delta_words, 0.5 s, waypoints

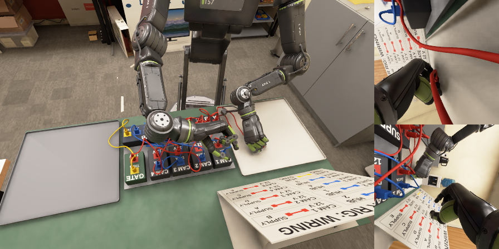R 148 456 222, 70 48 -52, 66 -15 74, 13, tips 15 27 124, 15 67 125, 6 43 74, -10 41 66, -22 39 59. L 333 618 326, 75 61 -27, 34 0 94, 2, tips 17 -34 106, 18 -57 108, 6 -45 63, -10 -43 56, -22 -42 51. Base. Camera 625, 4 82 56, 100 -5 0

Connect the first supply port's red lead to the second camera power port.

R right 0 close 1t500500500i500500500m500500500r500500500l500500500 L right 5 up 27 tipaway 0 close 1t502491495i502507496m500499499r500499500l500500500 B500500500
